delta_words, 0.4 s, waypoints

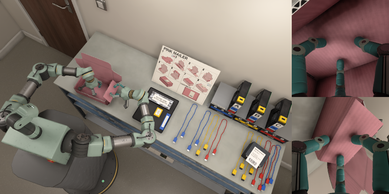R -222 1393 671, -80 48 36, -44 -88 19, 50, tips 0 -33 146, 28 16 146, -29 16 146. L -385 1475 731, 0 100 0, -91 0 41, 60, tips 0 39 147, 31 -22 146, -32 -18 146. Base. Camera 1492, 0 91 41, 100 0 0

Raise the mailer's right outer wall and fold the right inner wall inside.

R left 40 down 9 away 19 tipnear 9 tipright 20 close 1i500500500m500501500 L left 1 down 8 tipaway 0 close 1t500498500i500500501m498498501 B500500500
